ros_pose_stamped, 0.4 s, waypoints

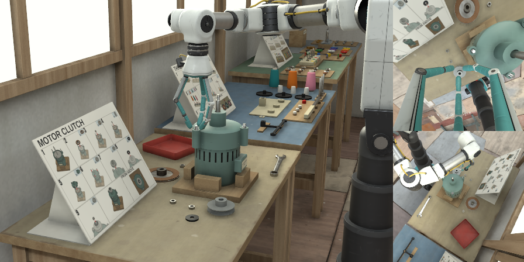R 507 -62 240, 0 1 -100, -89 -46 -1, 25, tips 0 -19 200, 16 9 199, -17 10 199. Base. Camera 59 1417 696, 28 -91 -29, -96 -29 1
pose: {position: {x: 0.5067, y: -0.0620, z: 0.2398}, orientation: {x: -0.854, y: 0.520, z: 0.001, w: 0.004}}
gripper: {position: 0.0254}
thumb: {thumb_x: 0.0000, thumb_y: -0.0191, thumb_z: 0.1997}
index: {index_x: 0.0162, index_y: 0.0095, index_z: 0.1992}
middle: {middle_x: -0.0168, middle_y: 0.0097, middle_z: 0.1994}
base: {forward: 0.0000, left: 0.0000, turn_left: 0.000}

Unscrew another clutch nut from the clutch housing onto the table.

pose: {position: {x: 0.5094, y: -0.1092, z: 0.2937}, orientation: {x: -0.703, y: 0.711, z: -0.001, w: 0.001}}
gripper: {position: 0.0259}
thumb: {thumb_x: 0.0000, thumb_y: -0.0192, thumb_z: 0.1997}
index: {index_x: 0.0157, index_y: 0.0096, index_z: 0.1994}
middle: {middle_x: -0.0171, middle_y: 0.0097, middle_z: 0.1992}
base: {forward: 0.0000, left: -0.0001, turn_left: 0.000}
